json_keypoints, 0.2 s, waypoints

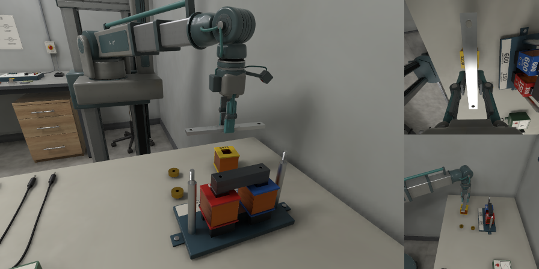R 645 284 140, 0 1 -100, 99 -11 0, 23. Camera 1096 37 349, -84 33 -42, 36 93 2
{"arm": {"points": [645.2, 282.9, 259.6, 623.3, 285.9, 139.7, 666.5, 281.1, 139.5]}}

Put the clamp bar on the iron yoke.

{"arm": {"points": [714.1, 258.7, 280.6, 704.7, 259.6, 160.6, 724.7, 258.3, 160.7]}}
